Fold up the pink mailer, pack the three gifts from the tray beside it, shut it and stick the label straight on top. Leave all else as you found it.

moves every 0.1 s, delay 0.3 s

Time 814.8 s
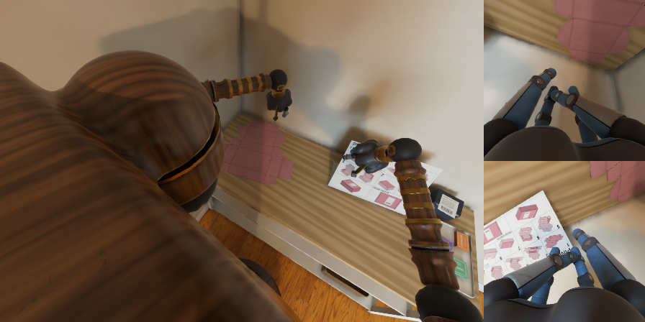C555 R628679371505587550508450586000t500526662i532505690m499535690r468504690e612638233 L551678453522590538420539454000t500474662i532495689m499465690r468496690e440606381 E554555

L499497497
hold
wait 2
Le504505499
Le506515495
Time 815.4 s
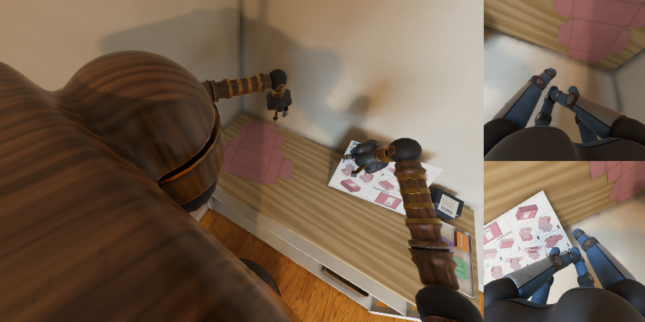C555 R628679371505587550508450586000t500526662i532505690m499535690r468504690e612638233 L551677452523590538420539454000t500474662i532495689m499465690r468496690e440606381 E554555

L500499498e508523492
Le509525491
Le510526490
Le511525489
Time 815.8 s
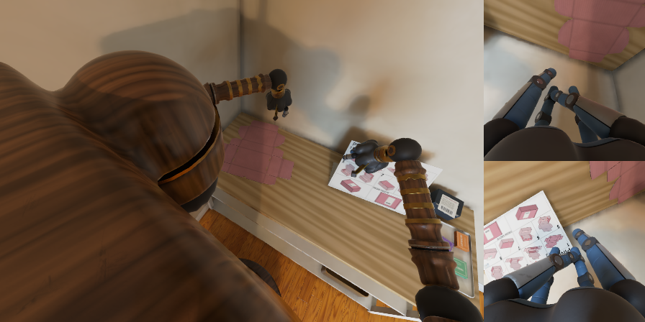C555 R628680371505587550508450586000t500526662i532505690m499535690r468504690e612638233 L551677452523590538420539454000t500474662i532495689m499465690r468496690e440612379 E554555

Le512524489
L500499498501500500500e512522490
Le510514494
hold
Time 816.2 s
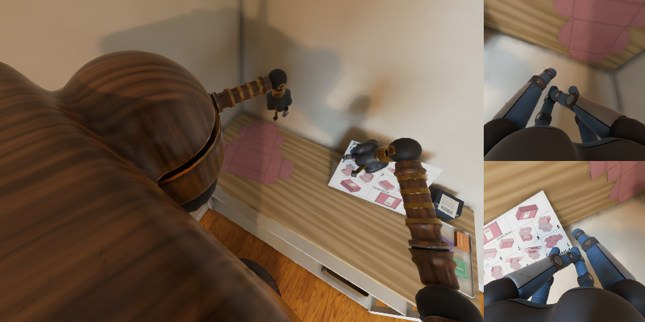C555 R628679371505587550508450586000t500526662i532505690m499535690r468504690e612638233 L551677452523590538420539454000t500474662i532495689m499465690r468496690e444623374 E554555

hold
hold
hold
B500500503
B502499513
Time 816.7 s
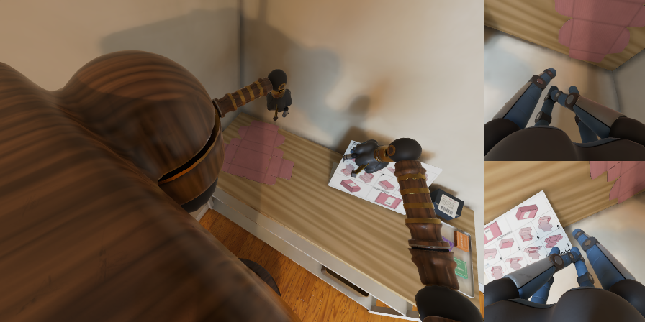C555 R628680371505587550508450586000t500526662i532505690m499535690r468504690e612638233 L551677452523590538420540455000t500474662i532495689m499465690r468496690e445627372 E554555

B505497529
B508496545
B509496557
B510495564
B511495566
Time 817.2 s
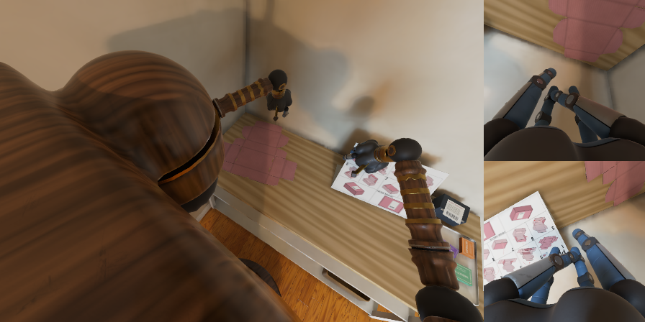C555 R628679371504586550508450586000t500526662i532505690m499535690r468504690e612638236 L551677453522590538420540455000t500474662i532495689m499465690r468496690e443627372 E554555

B510495562
B508496554
L500498497 B506497542
R500498497 B504498526
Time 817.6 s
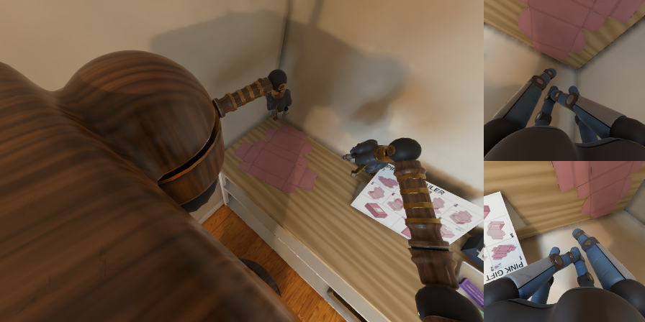C555 R627680371504587550508450586000t500526662i532505690m499535690r468504690e613638235 L551677452523590538420540455000t500474662i532495689m499465690r468496690e442627371 E554555

hold
hold
hold
hold
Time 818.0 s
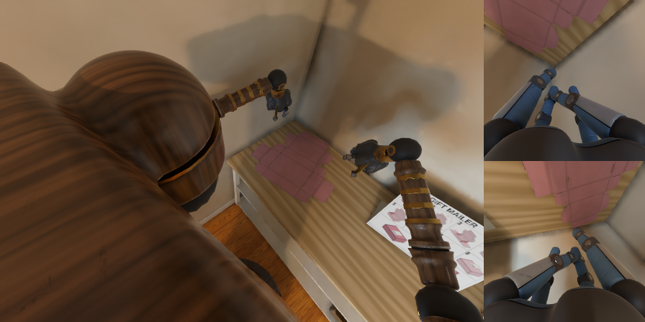C555 R628679370505587550508450586000t500526662i532505690m499535690r468504690e613638232 L551677452523589538420540455000t500474662i532495689m499465690r468496690e445627371 E554555

hold
hold
R500502498e500501503 L500502498e504503502
R500507498e500506503 L500507498e504508502
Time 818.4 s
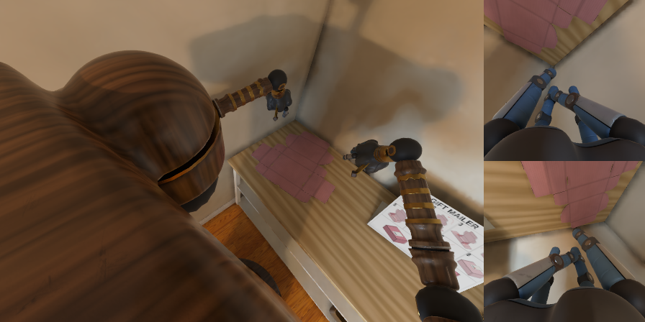C555 R628679371505587550508450586000t500526662i532505690m499535690r468504690e612638233 L551677452523590538420540455000t500474662i532495689m499465690r468496690e445627372 E554555

R500512498e500511503 L500512498e504513502
R500517498e500515503 L500516498e503517502
R500521498e499519503 L500520498e503520501
R500525498e498520503 L499524499e504522500
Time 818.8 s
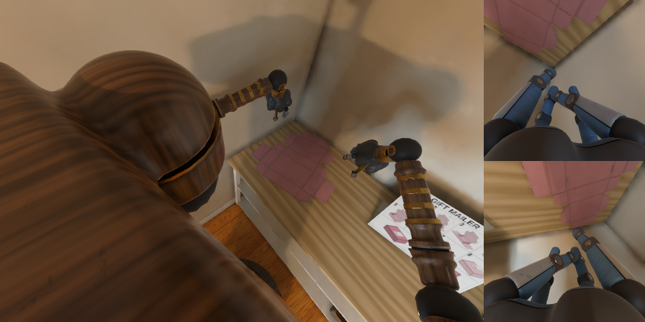C555 R628680371505587550508450586000t500526662i532505690m499535690r468504690e612638233 L551677452523590538420540455000t500474662i532495689m499465690r468496690e445627372 E554555

R499522499e499518503 L499522499e504521500
R499519498e500517503 L500518498e503519501
R500517498e500517503 L500517498e503518502
R500519498e500518503 L499518498e503519502
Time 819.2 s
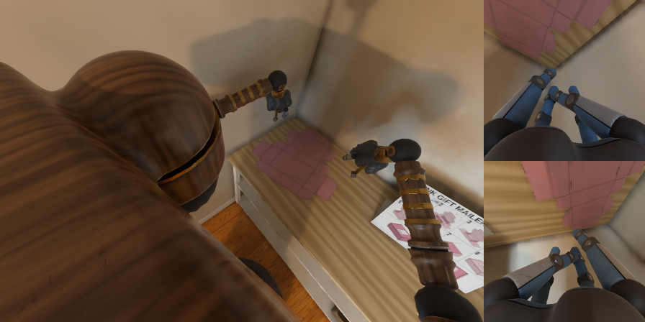C555 R628681370504587550508450586000t500526662i532505690m499535690r468504690e612639233 L551679452523590538420540455000t500474662i532495689m499465690r468496690e445629371 E554555

R500520498e500518504 L499519499e504520501
R500519498e500518504 L500518499e504519501
R500517499e500517504 L500517498e503518502
R499518499e500518504 L500518498e503519502
